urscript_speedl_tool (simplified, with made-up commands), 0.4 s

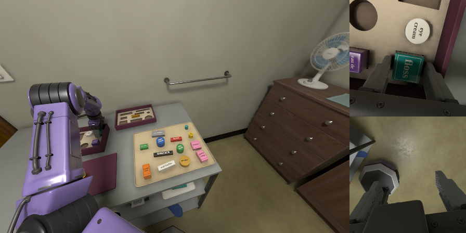R 605 293 127, 0 100 0, 92 0 -40, 94. L -486 557 508, -20 98 -5, -24 0 97, 56. Base. Camera 597, 0 65 76, 100 0 0

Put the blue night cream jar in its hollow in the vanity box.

right: speedl(in_tool([0.000, 0.000, 0.000, 0.00, 0.00, 0.00]), a=5)
right: rq_move(0)
left: speedl(in_tool([0.015, -0.005, -0.140, 0.00, 0.00, 0.00]), a=5)
left: rq_move(102)
set_base([0.000, 0.000, 0.000])
